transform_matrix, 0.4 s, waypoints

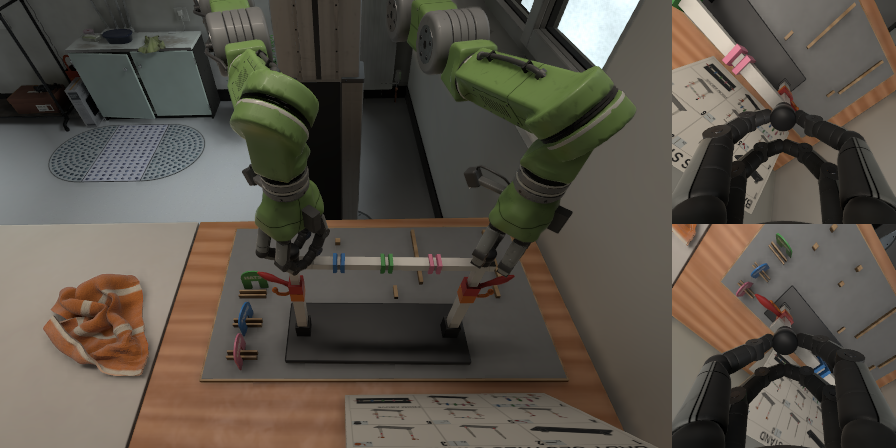R 660 5 321, 0 -1 -100, -75 66 -1, 20, tips 18 -17 146, 18 20 146, -18 5 141, -18 -5 141. L 661 320 320, 0 -1 -100, -75 66 0, 20, tips 18 17 146, 18 -19 146, -18 -5 141, -18 4 141. Base. Camera 999 80 786, -66 -2 -75, -2 100 -2
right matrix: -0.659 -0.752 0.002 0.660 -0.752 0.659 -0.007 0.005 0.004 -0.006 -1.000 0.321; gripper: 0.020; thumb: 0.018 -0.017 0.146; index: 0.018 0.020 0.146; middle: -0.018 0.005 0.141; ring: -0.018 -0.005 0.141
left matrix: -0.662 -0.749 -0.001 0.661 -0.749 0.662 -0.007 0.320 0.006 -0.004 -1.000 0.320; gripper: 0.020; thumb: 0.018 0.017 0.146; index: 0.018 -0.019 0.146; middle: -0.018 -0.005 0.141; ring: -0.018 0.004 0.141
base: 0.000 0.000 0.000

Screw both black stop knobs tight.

right matrix: -0.764 -0.645 -0.001 0.663 -0.645 0.764 -0.008 0.003 0.006 -0.006 -1.000 0.320; gripper: 0.006; thumb: 0.018 0.016 0.127; index: 0.018 -0.027 0.115; middle: -0.018 -0.024 0.121; ring: -0.018 0.025 0.120
left matrix: -0.767 -0.641 -0.004 0.663 -0.641 0.767 -0.008 0.318 0.008 -0.003 -1.000 0.319; gripper: 0.005; thumb: 0.018 -0.015 0.127; index: 0.018 0.026 0.117; middle: -0.018 0.025 0.119; ring: -0.018 -0.027 0.119
